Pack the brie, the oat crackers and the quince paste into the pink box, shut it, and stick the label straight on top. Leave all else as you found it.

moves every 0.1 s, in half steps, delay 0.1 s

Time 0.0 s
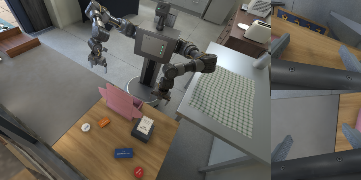C552 R452682432500600500592500461110e443603493 L567703383500600500592500461110e623619402

hold
R500498500 L500498500
R500492500e500494500 L500492500e500494500
R500486500e500486500 L500486500e500486500
R500478500e500478500 L500478500e500478500
R501472502e500472500 L501472502e500472500
R500464500e500464500 L501464502e500464500
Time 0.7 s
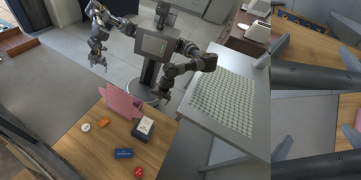C552 R452679432500600500592500461110e443599493 L567700383500600500592500461110e623615402

R500458500e500458500 L500458500e500458500
R500452500e500454500 L500452500e500454500
R501446502e503450501 L500446500e501450502
R500446500e503450501 L500446500e501450502
R500448500e503452501 L500448500e501452502
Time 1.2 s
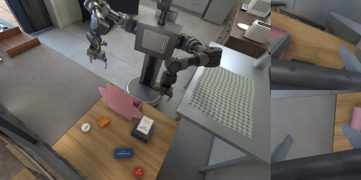C552 R452667432500600500592500461110e444587493 L567688383500600500592500461110e623603402

R500454500e500456500 L500454500e500456500
R500458500e500456500 L500456500e500456500
R500458500e498456501 L500458500e500456500
R501456502e500456500 L501456502e500454500
R501456502e498456501 L501456502e500456500
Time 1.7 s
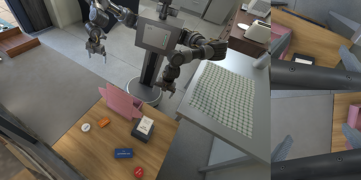C552 R452656432500600500592500461110e444576493 L567677383500600500592500461110e623592402

R500456500e500456500 L500456500e500456500
R500456500e500456500 L500458500e499458498
R500454500e500456500 L500454500e500454500
R500454500e500456500 L500454500e500454500
R500456500e500456500 L500456500e500456500
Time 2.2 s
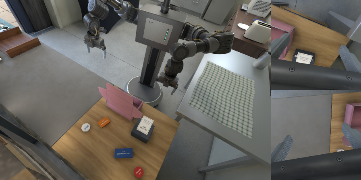C552 R452644432500600500592500461110e444565493 L567665383500600500592500461110e623581402

R500458500e500456500 L498458501e499458498
R500454500e500454500 L500454500e500456500
R500454500e500454500 L500452500e500454500
R501454502e500456500 L500454500e500454500
R501456502e500456500 L501456502e500456500
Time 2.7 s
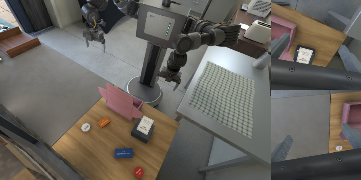C552 R452633432500600500592500461110e444554493 L567654383500600500592500461110e623570402

R500456500e500456500 L501458502e500456500
R500454500e500454500 L500454500e500454500
R500454500e500454500 L500454500e500454500
R500456500e500456500 L500454500e500454500
R500456500e500456500 L501456502e500456500
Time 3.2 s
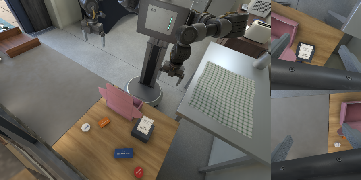C552 R452622432500600500592500461110e444542493 L567643383500600500592500461110e623559402

R500456500e500456500 L500456500e500456500
R500454500e500454500 L500454500e500456500
R501454502e500454500 L500454500e500454500
R501452502e500454500 L500452500e500454500
R501456502e498456501 L500458500e500456500
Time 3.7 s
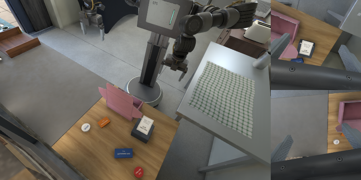C552 R452611432500600500592500461110e444531493 L567632383500600500592500461110e623547402

R500454500e500456500 L500456500e500456500
R500456500e500456500 L500456500e500456500
R500458500e500458500 L500456500e500456500
R500458500e500458500 L501458502e500458500
R500458500e500458500 L501458502e500458500
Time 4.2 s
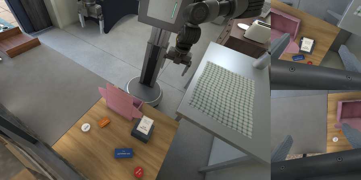C552 R452600432500600500592500461110e444520493 L567621383500600500592500461110e623537402

R500456500e500456500 L500456500e500458500
R500456500e500456500 L500456500e500456500
R500456500e500456500 L500454500e500456500
R500458500e500458500 L500458500e500456500
R501464502e497460499 L500464500e499460498
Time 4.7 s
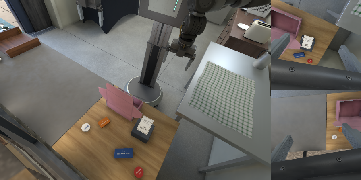C552 R452589432500600500592500461110e444510493 L567610383500600500592500461110e623526402

R501470502e495464498 L501470502e500466496
R500478500e497474499 L501478502e501476497
R500486500e500484500 L500486500e500484500
R500494500
hold
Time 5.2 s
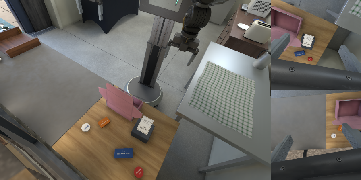C552 R452584432500600500592500461110e443504493 L567605383500600500592500461110e623520402

hold
hold
E503507
E510527
E519551
E524564
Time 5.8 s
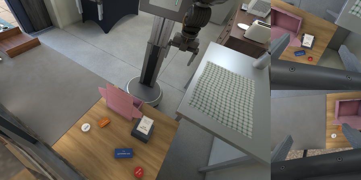C552 R452583432500600500592500461110e443504493 L567604383500600500592500461110e623520402

E521555
hold
hold
hold
hold
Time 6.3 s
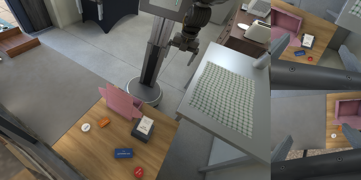C552 R452583432500600500592500461110e443504493 L567604383500600500592500461110e623520402

hold
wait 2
B505500505
B517500519
R501500496 L501500497 B532501537
L502506487 B543502551
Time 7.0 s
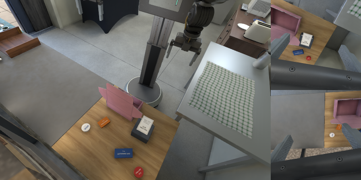C552 R455582422500600499594500466110e443504480 L572603379500600499594500466110e628520399

R504506476 B548502556
R506504482 B548502554
B539502544
B526501530
R499492524 B511500509
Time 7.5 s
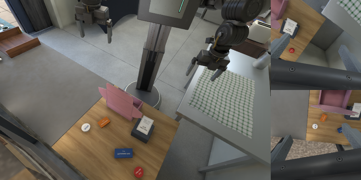C552 R470584376500600502598501483110e447504438 L593606355500600501599500483110e643520390

R495492533 L495488529 B507500488
B514500470
R493494525 B524499454
R492502497 L491500495 B531499441
R488518470 B536498434
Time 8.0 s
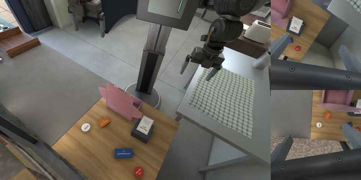C552 R454581389500600498596500471110e438504444 L573602352499600498596500471110e627520372

L490520463 B539498433
B537498436
B531499445
B523499457
B514500473
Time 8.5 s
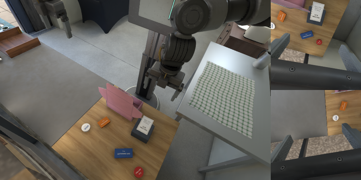C552 R423584390501600501587500451110e422503457 L531605329501600501587500451110e593520345

R521490526 L520490524
R524492513 L523494515
hold
hold
R487510482
